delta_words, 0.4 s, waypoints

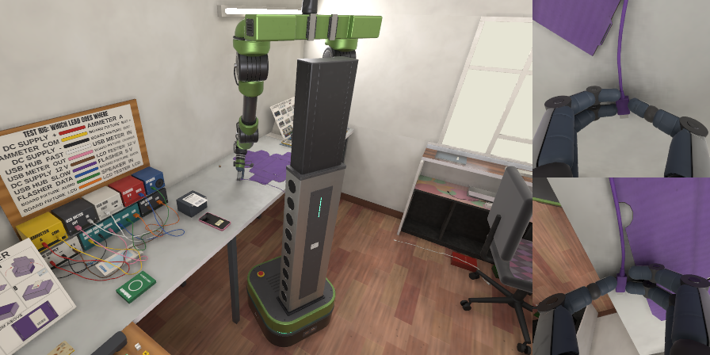R 271 958 1758, -1 100 5, -69 -4 72, 11, tips 0 -14 127, 12 18 128, -12 12 131. L -151 943 1581, -3 100 5, -9 4 -100, 10, tips 0 17 128, 12 -10 130, -12 -11 131. Base. Camera 1757, 1 50 86, 100 -2 0

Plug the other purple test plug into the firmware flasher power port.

R right 1 down 6 near 2 tipaway 0 close 11t500504498i500495500m500494497 L away 1 close 10t500497499i500502499m500505497 B500500500
